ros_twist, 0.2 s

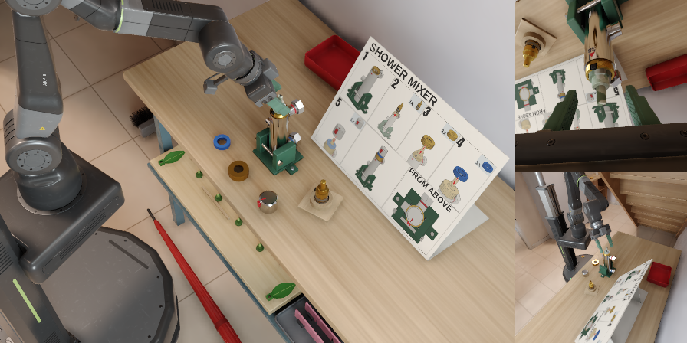R 446 -391 210, 44 -35 -83, 62 78 0, 61. Camera -406 -968 1368, 47 35 -81, 60 -80 0

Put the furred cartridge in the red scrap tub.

twist: {linear: {x: 0.000, y: 0.000, z: 0.002}, angular: {x: 0.00, y: 0.00, z: 0.00}}
gripper: {position: 0.025}
